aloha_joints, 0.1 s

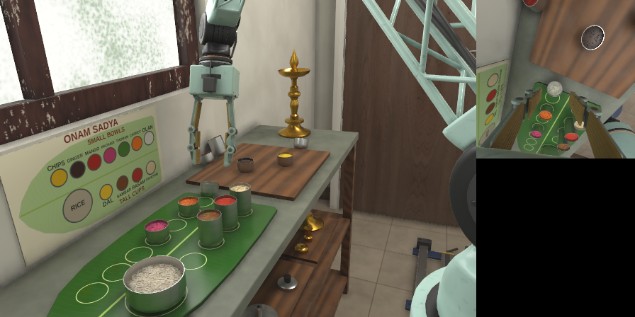R joints 36 40 97 15 56 29, 671 -376 108, -4 30 -95, -97 -26 -4, 74. Torso joints 27. Base. Camera 147 457 456, 44 -83 -34, -89 -45 -5
[0.631, 0.701, 1.685, 0.267, 0.986, 0.498, 0.42, 0.027, 0.000, 0.000, 0.000]

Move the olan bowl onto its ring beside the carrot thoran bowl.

[0.631, 0.705, 1.691, 0.274, 0.965, 0.497, 0.42, 0.027, 0.000, 0.000, 0.000]
